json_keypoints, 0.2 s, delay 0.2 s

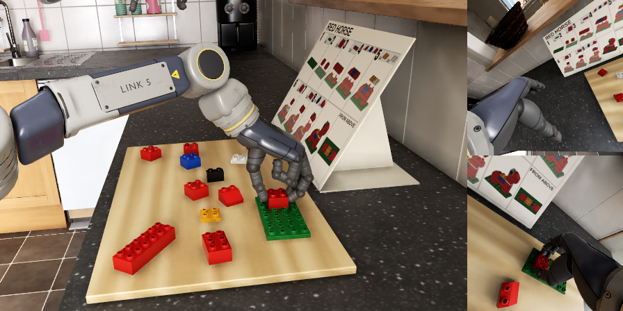R 586 -349 939, 1 0 -100, 95 -30 1, 27, tips 15 25 124, 24 67 126, 6 67 125, -10 43 56, -22 42 51. L 536 147 1217, 0 0 -100, -100 0 0, 96, tips 15 12 123, 21 -106 124, 4 -106 125, -13 -107 122, -28 -104 102. Base. Camera 286 -906 1253, 35 86 -36, 92 -39 -3
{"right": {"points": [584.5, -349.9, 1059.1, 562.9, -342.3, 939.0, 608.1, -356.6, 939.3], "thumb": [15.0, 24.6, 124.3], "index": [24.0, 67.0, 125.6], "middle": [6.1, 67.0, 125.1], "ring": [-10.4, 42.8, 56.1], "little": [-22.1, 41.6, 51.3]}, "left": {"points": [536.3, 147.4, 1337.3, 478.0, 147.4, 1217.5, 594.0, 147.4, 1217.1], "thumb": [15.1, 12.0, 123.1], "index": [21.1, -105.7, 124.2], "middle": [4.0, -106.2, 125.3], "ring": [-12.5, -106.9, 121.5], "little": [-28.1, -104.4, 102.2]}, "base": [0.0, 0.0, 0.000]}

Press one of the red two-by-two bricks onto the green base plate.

{"right": {"points": [584.2, -349.3, 1059.1, 557.5, -340.0, 939.0, 612.5, -357.3, 939.2], "thumb": [14.9, 19.2, 124.4], "index": [24.0, 72.7, 125.5], "middle": [6.0, 73.5, 125.2], "ring": [-10.3, 41.1, 58.1], "little": [-21.4, 40.8, 51.9]}, "left": {"points": [536.0, 146.6, 1338.2, 477.6, 146.7, 1218.4, 593.6, 146.8, 1218.0]}, "base": [-0.1, -0.1, 0.000]}
